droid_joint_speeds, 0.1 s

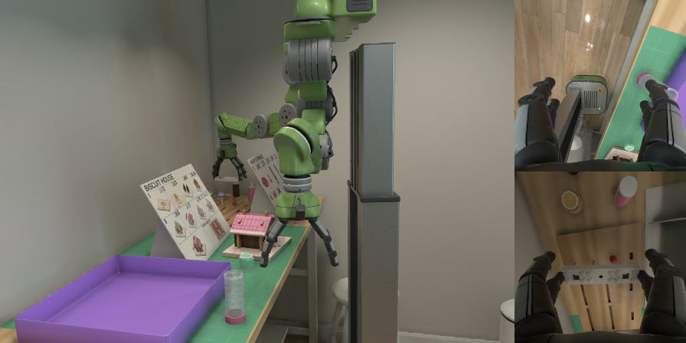R joints 48 13 52 33 136 115 -68, 413 -610 148, -3 -12 -99, -94 33 -1, 126, tips 18 -74 146, 18 74 146, -18 66 147, -18 -65 147. L joints 80 -44 75 78 127 139 -133, 132 492 157, 0 0 -100, 100 1 0, 126, tips 18 74 147, 18 -74 147, -18 -74 147, -18 74 147. Torso joints 809. Base. Camera 160 1396 496, 6 -99 -16, -100 -5 -3

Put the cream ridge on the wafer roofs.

[-0.47, -0.98, 0.76, 0.59, -0.57, 0.42, 0.21, 0.00, 0.000, 0.000, 0.000, 0.000, 0.000, 0.000, 0.000, 0.000, 0.000, 0.000, 0.000, 0.000, 0.00, 0.00, 0.00, 0.00, 0.00, 0.00, 0.00, 0.00, 0.000, 0.000, 0.000, 0.000, 0.000, 0.000, 0.000, 0.000, 0.000, 0.000, 0.000, 0.000, 0.000, 0.000, 0.000, 0.00]
